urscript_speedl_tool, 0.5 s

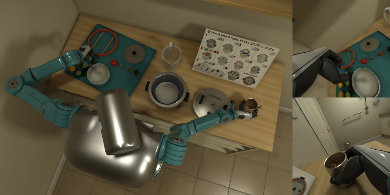R 567 1342 362, 55 45 70, 79 0 -61, 62, tips 15 6 125, 21 83 125, 4 84 125. L -380 1144 603, 0 100 0, -15 0 -99, 33, tips 15 -22 124, 22 -71 125, 4 -71 125. Base. Camera 1395, -5 95 30, 100 5 0

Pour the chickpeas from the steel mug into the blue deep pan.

speedl(in_tool([0.083, 0.000, -0.042, 0.00, 0.00, 0.00]), a=5) # right
rq_move(130) # right
set_thumb([0.000, 0.000, 0.000]) # right
set_index([0.000, 0.000, 0.000]) # right
set_middle([0.000, 0.000, 0.000]) # right
speedl(in_tool([0.000, 0.000, 0.000, 0.00, 0.00, 0.00]), a=5) # left
rq_move(166) # left
set_thumb([0.000, 0.000, 0.000]) # left
set_index([0.000, 0.000, 0.000]) # left
set_middle([0.000, 0.000, 0.000]) # left
set_base([0.000, 0.000, 0.000])
